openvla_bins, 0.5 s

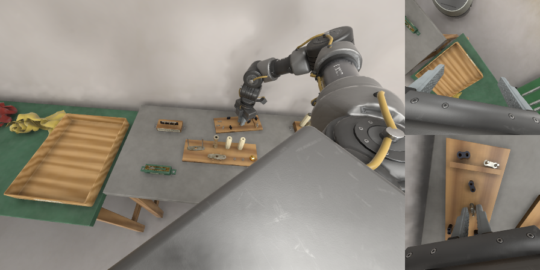R 205 -70 868, 0 57 82, 45 73 -51, 16. L -573 79 259, 0 57 82, -82 47 -33, 110. Head -35 55. Camera 701, 0 -57 -82

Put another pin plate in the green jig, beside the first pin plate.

128 127 126 128 128 128 0 128 128 128 128 128 128 255 128 128
